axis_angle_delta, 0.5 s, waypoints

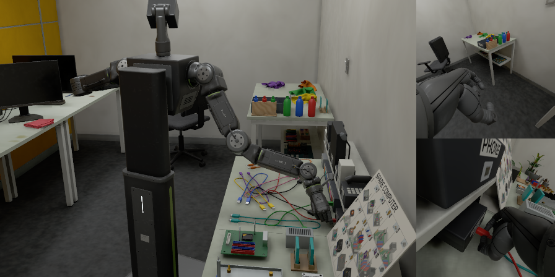R -37 -772 11, 16 -37 -92, -92 -39 0, 2, tips 14 28 91, 15 49 92, 5 38 53, -9 36 47, -18 35 43. L 423 301 262, 4 -50 -87, -100 -9 0, 20, tips 14 -17 91, 14 -62 91, 5 -36 62, -8 -34 55, -18 -33 50. Base. Camera -1482 -1071 812, 83 47 -31, 48 -87 -2

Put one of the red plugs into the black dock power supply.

right position: -0.2 0.8 0.8; rotation: 0.80 0.28 -0.53 0.2; gripper: 1.1; thumb: 0.0 -0.5 0.0; index: -0.1 0.6 0.0; middle: 0.0 0.0 -0.1; ring: 0.1 0.1 -0.1; little: 0.1 -0.1 0.0
left position: 0.0 -0.1 0.0; gripper: 2.1; thumb: 0.0 0.0 0.0; index: 0.0 0.0 0.0; middle: 0.0 0.0 0.0; ring: 0.0 0.0 0.0; little: 0.1 0.0 -0.1
base: 0.0 0.0 0.0
